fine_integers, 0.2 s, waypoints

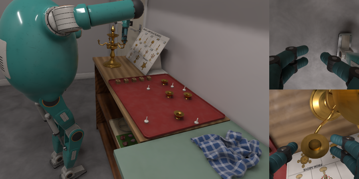R 499 -84 1034, 0 4 -100, 62 78 3, 55, tips 0 -37 146, 12 36 147, -12 35 146. L 130 330 427, 1 0 -100, 0 -100 0, 20, tips 0 19 146, 12 -18 147, -12 -18 147. Base. Camera -337 -1010 1314, 64 60 -48, 71 -70 8
49859,-8426,103432,-10322,-29542,-609,5546,0,-3710,14573,1152,3556,14666,-1152,3536,14647,13021,32958,42707,-31382,-23,-175,1993,0,1935,14554,1152,-1768,14679,-1152,-1768,14679,0,0,0

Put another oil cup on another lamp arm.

49859,-8426,103632,-10436,-29458,-471,5669,0,-3770,14575,1152,3629,14669,-1152,3572,14648,12946,32950,42668,-31417,-5,2,2030,0,1931,14516,1152,-1791,14680,-1151,-1792,14680,-28,22,-1
